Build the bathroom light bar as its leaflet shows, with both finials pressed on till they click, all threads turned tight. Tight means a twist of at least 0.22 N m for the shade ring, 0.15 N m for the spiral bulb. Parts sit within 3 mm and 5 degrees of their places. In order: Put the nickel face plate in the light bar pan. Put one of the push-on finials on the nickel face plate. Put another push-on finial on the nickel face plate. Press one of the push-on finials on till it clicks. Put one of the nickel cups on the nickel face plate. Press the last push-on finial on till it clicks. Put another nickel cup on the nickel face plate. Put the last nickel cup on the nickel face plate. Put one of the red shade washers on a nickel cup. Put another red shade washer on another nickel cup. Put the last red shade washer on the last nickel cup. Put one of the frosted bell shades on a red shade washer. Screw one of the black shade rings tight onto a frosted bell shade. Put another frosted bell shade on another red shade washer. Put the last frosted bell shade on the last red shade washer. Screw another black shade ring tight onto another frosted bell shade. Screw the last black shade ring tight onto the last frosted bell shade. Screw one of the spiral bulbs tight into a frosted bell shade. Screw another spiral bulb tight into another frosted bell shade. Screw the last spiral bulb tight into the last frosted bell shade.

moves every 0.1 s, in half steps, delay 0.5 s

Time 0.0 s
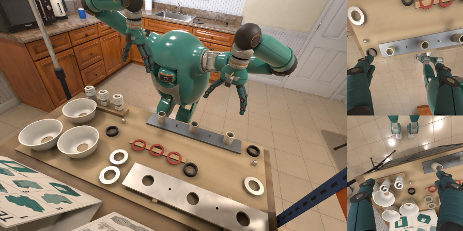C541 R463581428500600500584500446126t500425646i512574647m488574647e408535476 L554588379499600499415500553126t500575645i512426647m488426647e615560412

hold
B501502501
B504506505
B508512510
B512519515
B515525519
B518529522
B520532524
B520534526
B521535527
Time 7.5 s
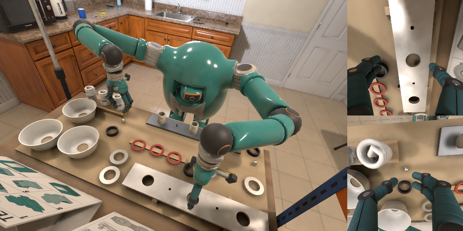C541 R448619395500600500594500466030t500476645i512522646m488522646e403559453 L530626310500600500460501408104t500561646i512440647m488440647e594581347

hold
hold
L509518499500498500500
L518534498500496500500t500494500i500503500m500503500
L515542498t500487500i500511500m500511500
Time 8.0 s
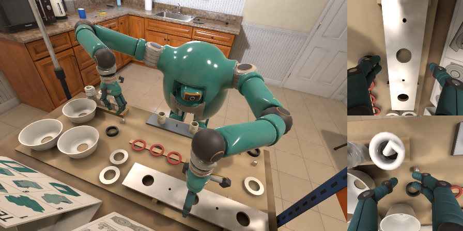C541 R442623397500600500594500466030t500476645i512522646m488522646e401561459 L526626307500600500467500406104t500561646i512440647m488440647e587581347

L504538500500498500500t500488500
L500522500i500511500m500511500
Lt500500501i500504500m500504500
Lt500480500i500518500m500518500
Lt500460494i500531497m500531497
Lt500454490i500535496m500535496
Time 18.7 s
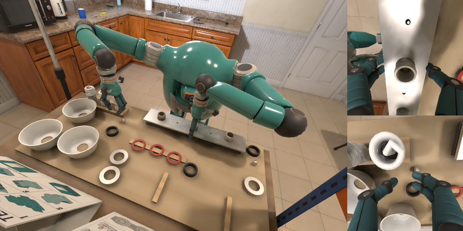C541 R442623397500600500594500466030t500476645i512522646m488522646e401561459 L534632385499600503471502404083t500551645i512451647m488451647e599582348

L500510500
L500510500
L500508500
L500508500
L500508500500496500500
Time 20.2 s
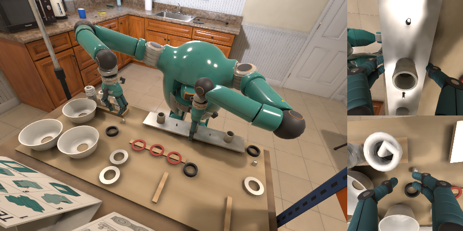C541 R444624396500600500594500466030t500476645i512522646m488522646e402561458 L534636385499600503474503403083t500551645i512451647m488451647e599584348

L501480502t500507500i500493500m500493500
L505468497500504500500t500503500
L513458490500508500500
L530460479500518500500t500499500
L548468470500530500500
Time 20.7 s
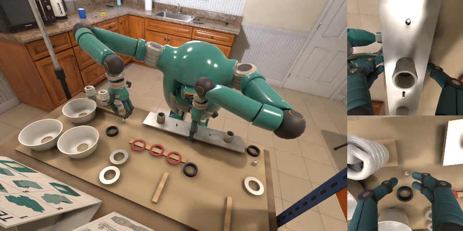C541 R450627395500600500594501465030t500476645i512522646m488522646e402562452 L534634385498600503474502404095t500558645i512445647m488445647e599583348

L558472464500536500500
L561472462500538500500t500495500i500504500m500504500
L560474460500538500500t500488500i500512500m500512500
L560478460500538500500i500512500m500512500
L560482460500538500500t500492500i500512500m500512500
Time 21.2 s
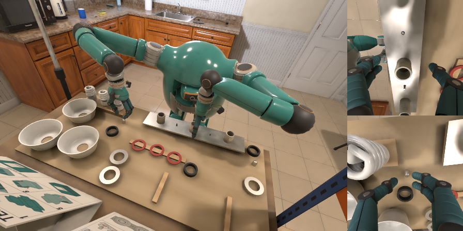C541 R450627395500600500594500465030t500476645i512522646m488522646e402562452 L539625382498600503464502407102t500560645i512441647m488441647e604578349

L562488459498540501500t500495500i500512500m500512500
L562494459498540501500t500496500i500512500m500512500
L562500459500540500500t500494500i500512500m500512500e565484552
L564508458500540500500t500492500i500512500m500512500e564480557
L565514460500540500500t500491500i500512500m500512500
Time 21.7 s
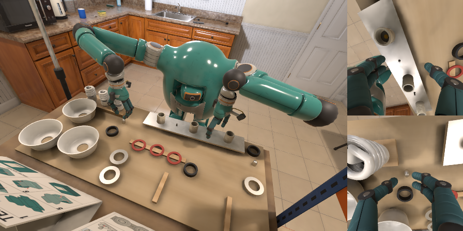C541 R450627395500600500594500465030t500476645i512522646m488522646e402562452 L555619371499600502434501425081t500550645i512452647m488452647e626575356

L563518461498540501500t500488500i500505500m500505500
L558522461498538501500t500488500i500505500m500505500
L557524462498538501500t500488500i500504500m500504500
L555524464500536500500t500497499i500506499m500506499
L548520470500530500500t500498500i500502500m500502500
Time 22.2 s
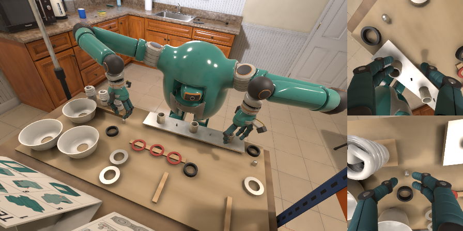C541 R450627395500600500594500465030t500476645i512522646m488522646e402562452 L573619360499600502411500454054t500541645i512469647m488469647e644572370

L537516477497524499500t500495499i500504499m500504499
L527512483497518499500t500487497i500508498m500508498
L517508489500512500500t500499500i500501500m500501500
L508504495t500502501i500496501m500496501
Lt500505502
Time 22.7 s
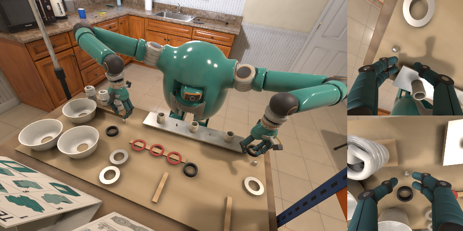C541 R450627395500600500594500465030t500476645i512522646m488522646e402562452 L589624350500600501401500487032t500527645i512478646m488478646e654567384

hold
hold
hold
hold
hold
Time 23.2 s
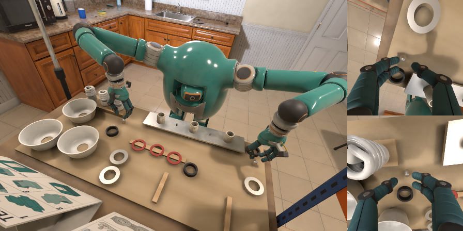C541 R450627395500600500594500465030t500476645i512522646m488522646e402562452 L594627347500600500400500499027t500523645i512479646m488479646e656565388

R503520501 L501520497
R504540500t500504500i500496500m500496500 L501540497t500496500i500504500m500504500
R502548499t500511500i500490500m500490500 L502546499t500491500i500508500m500508500
R500540500t500505499i500496499m500496499 L500538500t500494498i500504499m500504499
R500524500t500502500i500498500m500498500 L500524500t500497500i500502500m500503500
Rt500502500i500499500m500499500 Lt500496500i500505500m500505500
R500500500t500510497i500493498m500493498 Lt500497501i500504501m500504501
Rt500502500i500498500m500498500 Lt500497500i500505500m500504500
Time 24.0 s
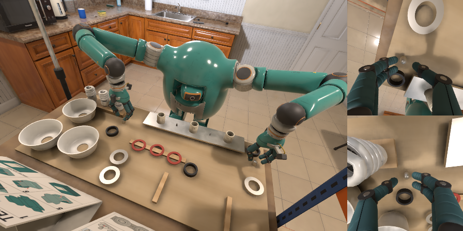C541 R450632395500600500594500465028t500477645i512522646m488522646e402563451 L595631346500600500400500499029t500523646i512478647m488478647e656566387

Rt500502499i500498499m500498499 Lt500494498i500504498m500505498
Rt500509497i500493498m500493498 Lt500487495i500509496m500510496
Rt500517492i500488495m500487495 Lt500483492i500512495m500513495
Rt500517492i500487495m500487495 Lt500486493i500511496m500512495
Rt500516492i500486495m500487495 Lt500487494
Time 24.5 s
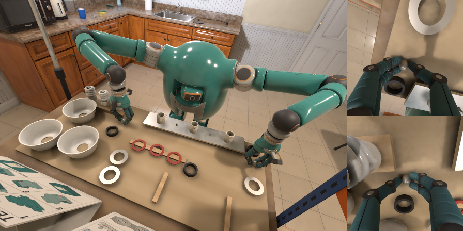C541 R450637395500600500594500465010t500487644i512514646m488514646e402565450 L595636346500600500400500499012t500515645i512486647m488486647e656567386

R500496500 L500498500t500488495m500511496
R506480499500496500500 L500486500i500510496
R518464498500486500500 L500474500
R551456499500464500500e513480468 L500470500t500489495i500509497m500510496
R585454497500442500500e523478439 L500474500
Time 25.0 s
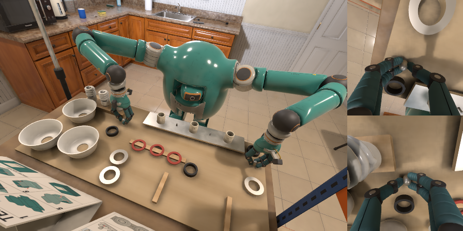C541 R450637395500600500594500465007t500489644i512513645m488512645e402565450 L595636346500600500400500499007t500511644i512488646m488488646e656567386

R605454494500428500500e537478416 L502484499t500490496i500508497m500509497
R612456494500422500500e548478407
R612458494500422500500e557480406 Lm500508497
R613460493500420500500e568482404 Lt500491496i500507497
R618476493502418499500e581486403
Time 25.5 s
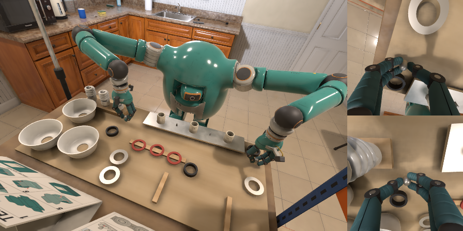C541 R455630395500600500598500478006t500489644i512512646m488512645e403563447 L594632346500600500400500499007t500512645i512488646m488488646e656566387

R618492493502418499500 Lt500492497i500506498m500507497
R607520495500426500500
R594534496499436498500
R564536498501454497500
R537528498500472500500
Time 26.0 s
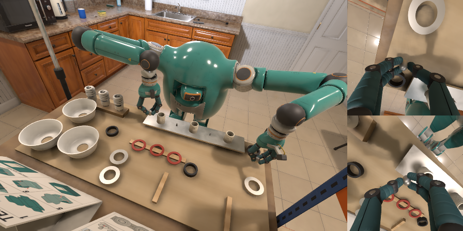C541 R489618393499600500584501555006t500489644i512512646m488512645e422556417 L595630346500600500400500499007t500512645i512488646m488488646e656565387

R516516499500488500500
R504506500 Lt500492497m500506498
R499502498499500498500
hold
Lt500493497i500505498
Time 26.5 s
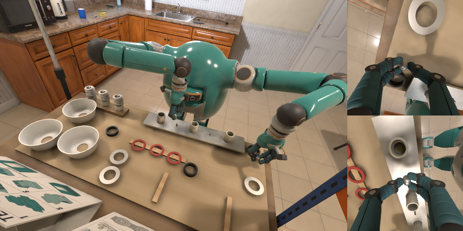C541 R513624391500600500540500592006t500489644i512512646m488512645e440562400 L595630346500600500400500499008t500512645i512487646m488488646e656565387

hold
hold
R501508497 Lm500506498
R499516494
R500520496
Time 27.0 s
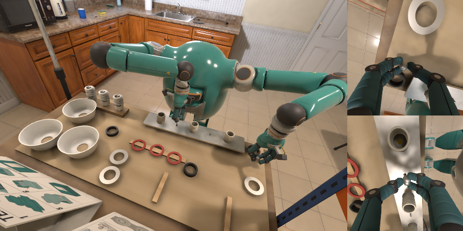C541 R514625391500600500536500593006t500489644i512512646m488512645e441562399 L595630346500600500400500499008t500512645i512487646m488487646e656565387

R499518498
R500518500
R500518500e502502499
hold
hold
hold
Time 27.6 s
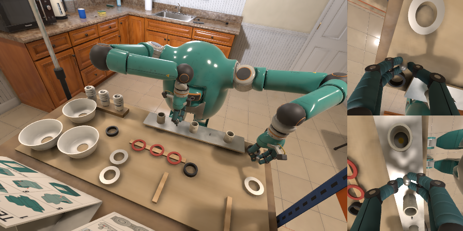C541 R514628390500600500537500593006t500489644i512512646m488512645e441564399 L595630346500600500400500499008t500512645i512487646m488487646e656565387

R500502500t500508497i500493497m500494498
Rt500501500i500499500m500499500
R500502500t500499500i500501500m500501500
R498498501t500498500i500503500m500503500
R498486501t500497500i500504500m500504500
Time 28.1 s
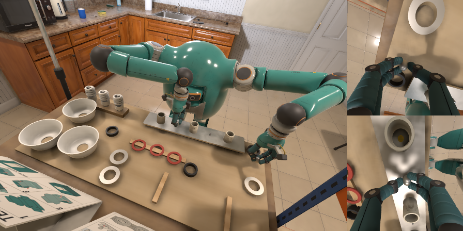C541 R514631390500600500536500593006t500489644i512512646m488512645e441565399 L595630346500600500400500499008t500512645i512487646m488487646e656565387

R501474502t500492500i500508500m500508500
R506470510504500500500t500491500i500507500m500508500
R511476521510500496500m500505501
R511486526513500494500t500497501
R510496524511500495500t500499501
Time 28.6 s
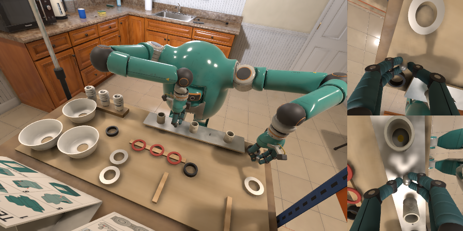C541 R514632390500600500536500593011t500486645i512514646m488514646e441565399 L595630346500600500400500499008t500512645i512487646m488487646e656565387

R507500515508500497500i500501501
hold
hold
Rt500499500
hold
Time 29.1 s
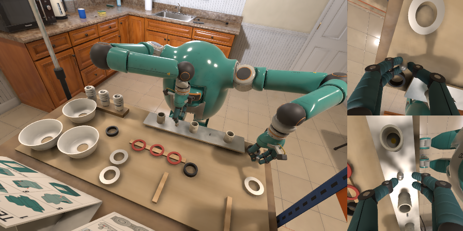C541 R516625395503600507536493593029t500477645i512522646m488523647e441563399 L595630346500600500400500499008t500512645i512487646m488487646e656565387

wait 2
R500502500
R500506500
R500510500
R498512501
R499516503
R499520503
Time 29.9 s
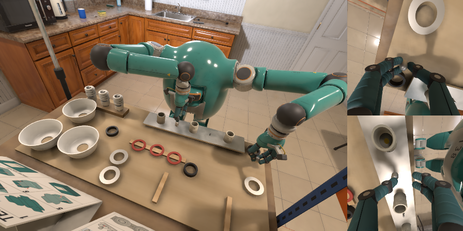C541 R517625396503600509536490593030t500476646i512523647m488523647e441564399 L595630346500600500400500499008t500512645i512487646m488487646e656565387

R499522503 L500500500
R500526504t500497502
R500528504
R501532506t500495504
R501538506t500494504
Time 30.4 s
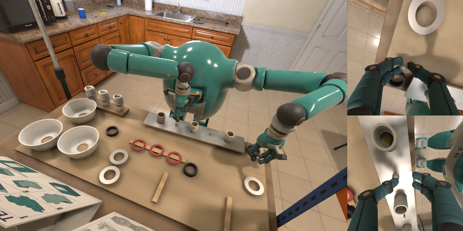C541 R517627396503600508536491593028t500478644i512523647m488523647e441564399 L595630346500600500400500499008t500512645i512487646m488487646e656565387

R500500500500500500500t500492505
Rt500490506
hold
Rt500501499
R500500500
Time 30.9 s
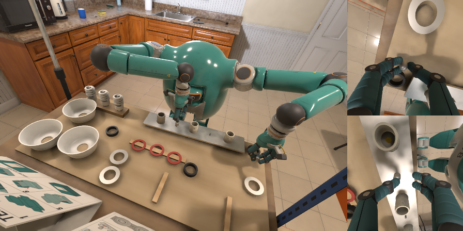C541 R516627395503600506537494593025t500481643i512523647m488523647e441565399 L595630346500600500400500499008t500512645i512487646m488487646e656565387

Rt500504498
R500498500t500503498 L500502500
R501492502t500503498
R500488500
R500488500
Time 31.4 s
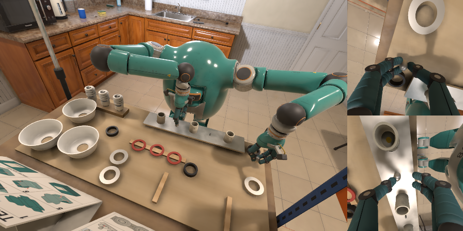C541 R517627395503600506537494593033t500473647i512523647m488523647e441565399 L595630346500600500400500499008t500512645i512487646m488487646e656565387

R500492500t500499501
hold
hold
hold
R488492484500506500500t500495500i500505500m500505500 L486490511500488500500
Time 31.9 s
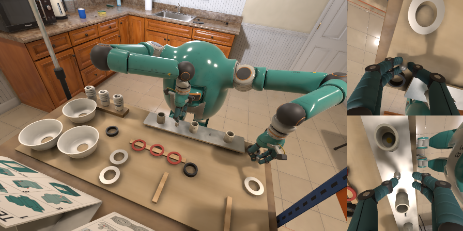C541 R517625395503600506537493593029t500477645i512523647m488523647e441564399 L595630346500600500400500499008t500512645i512487646m488487646e656565387

R471486464500514500500t500487500i500513500m500514500 L470478523500474500500
R447492441501524502500t500480500i500521500m500521500 L449466539499458498500
R429500419499534503500t500480500i500520500m500520500e458504526 L431456552501444497500
R419506407498538504500e460502527 L421452558501434497500i500504499
R417508403498540504500e469504522 L419454562499428498500
R417510403498538504500e485506509 L415472567499426498500e431502427
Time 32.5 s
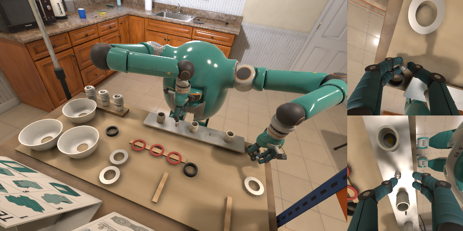C541 R516624394503600506539493592032t500475646i512524647m488523647e440563399 L594629347500600500400500496008t500512645i512487646m488487646e656566387

R418512405498538504500e485516507 L413492568499424498500e421480429
R418512405497538502500e492516503 L419512562500428500500e417484438
R417512403497540502500e501512497 L429532553500438500500e419502445
R417514403497540502500e508514490 L450538541500454500500
R418512402495540503500e519514481 L470528523501470502500
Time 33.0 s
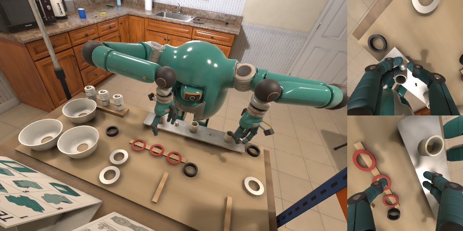C541 R497624372502600505565495576078t500451646i512547647m488547647e430564406 L575618361500600500416500446008t500512645i512487646m488487646e647571373

R419512404495538503500e527518476 L484516512501484502500
R426512412497536502500e539518469 Lt500494498
R444506433497528502500
R464506454497518502500
R482504476 Lm500505498
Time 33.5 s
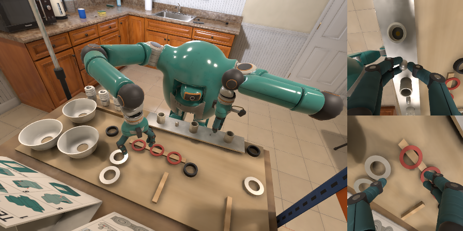C541 R471628344502600503590497544079t500451646i512547647m488547647e431569404 L554623377501600500462500407008t500512645i512487647m488487646e624571356

R496502490498502501500 L500500500t500494497
R501500497 Lt500495498i500503499
Lm500504498
Lt500494498i500504499m500505498
Lt500494497
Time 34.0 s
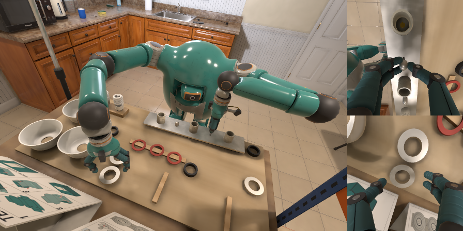C541 R456630327501600501598499520079t500451646i512547647m488547647e438572399 L553624378500600501466501406008t500512645i512487647m488487646e623571356

Lt500493497i500505498m500506498
hold
L500502500t500493497i500506498m500507498
R499514503 L500510500
R498528504t500504500i500498500m500497500 L501522502t500492497
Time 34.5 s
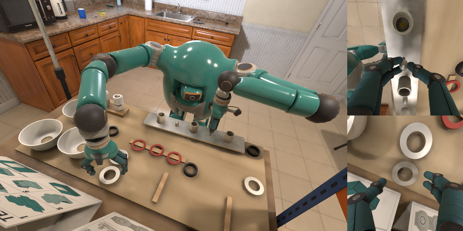C541 R455630325500600501598500519079t500451646i512547647m488547647e439573398 L553624378500600501466501406008t500512645i512487647m488487646e623571356

R498534504t500512500i500489500m500489500 L499524503t500493497
R498530501t500505500i500498500m500497500 L500520500
R500520500t500499500i500499500m500499500 L500518500
Rt500504500i500495500m500496500 L500518500t500494497i500505498m500506497
Rt500504500i500496500 L500512500m500506498
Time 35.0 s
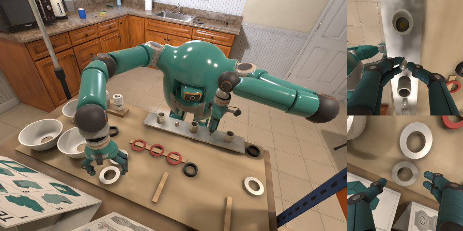C541 R455632326500600500598500519079t500451646i512547647m488547647e438574398 L553626378500600501466501406008t500512645i512487647m488487647e623572356

Ri500496500
Rt500505499i500496499m500496499 Lt500491497i500506498m500507498
R500498500t500513497i500490498m500491498 Lt500489496i500507498m500509497
R500488500t500521495i500485497m500485497 Li500508497
R500474500i500485498m500485498 Lt500491496i500507497m500508497
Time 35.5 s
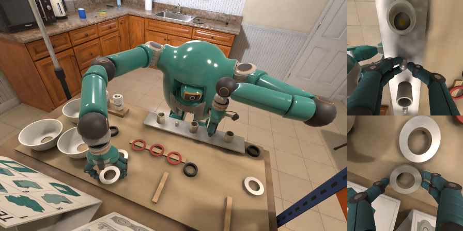C541 R455638326500600500598500519064t500459646i512540647m488540647e438576398 L553631379500600501466501406008t500512645i512487646m488488646e623575355

R500468500t500520496i500484497m500484497 Lt500493497i500506498m500507497
R500472500t500517497i500486498m500486498 Lt500494497i500505498m500506497
R498484501t500515497i500487498m500487498 Lm500506498
Rt500514498i500488499m500488499 Lm500505498
R500498500t500513498i500489499m500489499 Lt500491497i500506498m500507498
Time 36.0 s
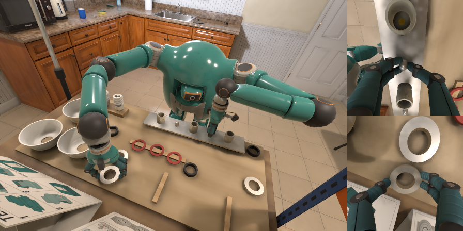C541 R455637326500600501598500519059t500462645i512538647m488538646e438576398 L553631378500600501466501406007t500512645i512487647m488488647e623575355

Lt500490496i500507497m500508497
Lt500492497i500506498m500507498
L500502500t500497499i500502499m500503499
Lt500501500i500499500m500499500
Lt500502500i500498500m500498500
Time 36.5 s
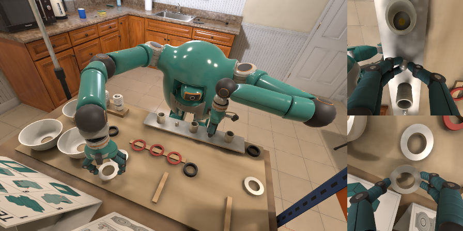C541 R454631326500600500598500519059t500462645i512538647m488538646e438573399 L553631378500600501466501406008t500512645i512487646m488488646e623575355

L500500500t500503500i500497500m500497500
L500488500t500504500i500496500m500496500
L501472502t500509500i500491500m500491500
L504468510503500498500i500493500m500493500
L507472519508500497500
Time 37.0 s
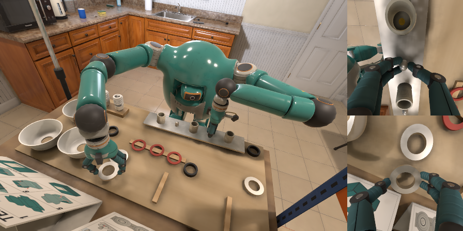C541 R455631326500600500598500519059t500461645i512538647m488538647e438573399 L553632378500600501466501406011t500514645i512486646m488486647e623575355

L510484524511500495500
L510494524511500495500
L506498517508500497500
hold
hold
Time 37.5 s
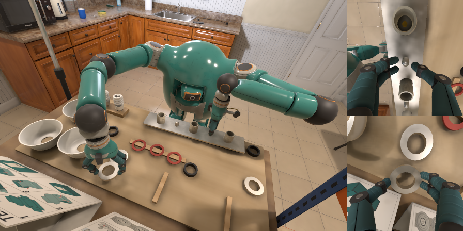C541 R455631326500600500598500519059t500461645i512538647m488538647e438573399 L553626381501600503466504406028t500523645i512478646m488478647e623572356

hold
L500502500
L501504502502500499500
L501506502
L500508500
L500510500t500501501
L501514502
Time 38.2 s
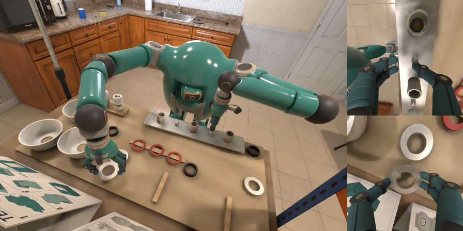C541 R455631326500600500598500519059t500461645i512538647m488538647e438573399 L555625384503600509466510406029t500524645i512477646m488477647e623572356

L501518502t500503502
L501522502t500504502
L502526503
L503528505t500507503
L503532505t500509504
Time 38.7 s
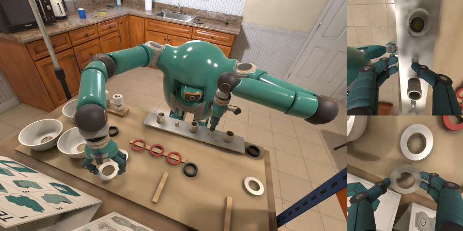C541 R454631326500600500598500519059t500461645i512538647m488538647e438573399 L555626384503600509467510406027t500522644i512477646m488477647e623573356

L500500500500500500500t500510505
Lt500512506
L499504498t500510504
R500498500 Lt500500499
Lt500497499
